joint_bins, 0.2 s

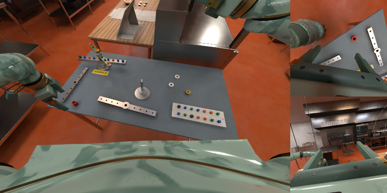R joints 80 64 -67 121 -4 14 -93, 455 -109 562, 37 91 21, 92 -39 7, 110. L joints 34 78 -40 118 110 -105 9, 353 395 186, 0 -2 -100, 87 50 0, 110. Torso joints 445. Base. Camera 102 -2 616, 51 -1 -86, -3 -100 0

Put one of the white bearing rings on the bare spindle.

112 135 137 127 177 72 167 255 128 128 128 128 128 128 128 255 128 128 128 128
